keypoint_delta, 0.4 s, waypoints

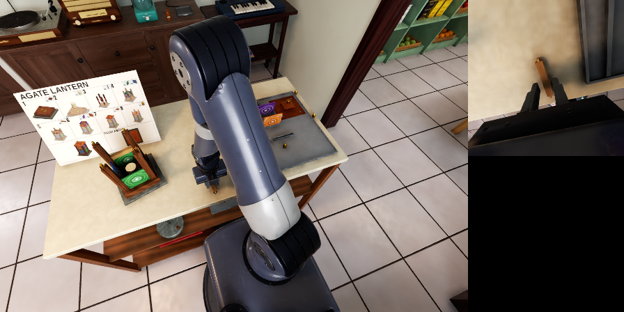R -83 728 349, 0 100 1, 94 0 35, 28. Base. Camera 757, 0 84 55, 100 0 0

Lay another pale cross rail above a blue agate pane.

R501513500499499501499499501 B500500500
